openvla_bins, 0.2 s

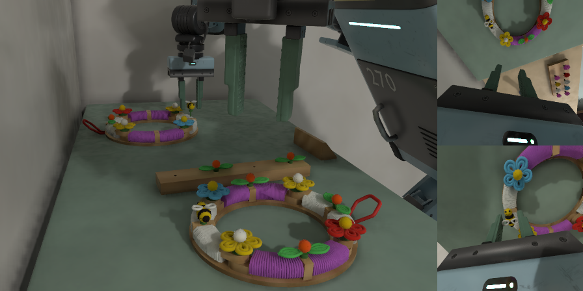R -72 -107 1013, -2 95 32, -97 6 -24, 31. L 39 -39 368, -3 94 34, 93 15 -34, 36. Base. Camera 305, 2 -94 -33

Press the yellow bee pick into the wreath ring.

128 133 130 128 128 128 3 128 128 128 128 128 128 84 128 128 128
